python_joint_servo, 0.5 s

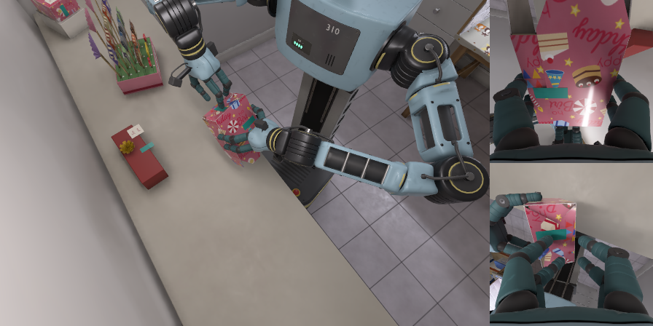R joints 84 48 -63 116 -73 100 -22, 388 -121 1118, -9 25 -96, 3 -97 -26, 36, tips 18 -34 134, 19 18 131, -19 18 131, -19 -18 131. L joints 71 51 -80 121 -71 38 53, 395 -31 1053, 0 -87 -50, 100 0 0, 112, tips 19 61 131, 19 -67 130, -19 -67 131, -19 61 131. Torso joints 732. Base. Camera 683 261 1680, -31 -30 -90, -67 75 -2
right.servo_j([1.470, 0.845, -1.096, 2.017, -1.275, 1.751, -0.381])
right.gripper.move(0.036)
right.move_thumb(0.018, -0.034, 0.134)
right.move_index(0.019, 0.018, 0.131)
right.move_middle(-0.019, 0.018, 0.131)
right.move_ring(-0.019, -0.018, 0.131)
left.servo_j([1.240, 0.897, -1.399, 2.110, -1.242, 0.658, 0.926])
left.gripper.move(0.112)
left.move_thumb(0.019, 0.061, 0.131)
left.move_index(0.019, -0.067, 0.130)
left.move_middle(-0.019, -0.067, 0.131)
left.move_ring(-0.019, 0.061, 0.131)
torso.move(0.732)
base.move(0.000, 0.000, 0.000)

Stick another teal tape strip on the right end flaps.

right.servo_j([1.480, 0.846, -1.087, 2.009, -1.259, 1.768, -0.387])
right.gripper.move(0.020)
right.move_thumb(0.019, -0.019, 0.131)
right.move_index(0.019, 0.017, 0.131)
left.servo_j([1.240, 0.896, -1.397, 2.109, -1.239, 0.661, 0.920])
left.gripper.move(0.096)
left.move_thumb(0.018, 0.037, 0.134)
left.move_index(0.019, -0.033, 0.136)
left.move_middle(-0.019, -0.032, 0.137)
left.move_ring(-0.019, 0.024, 0.133)
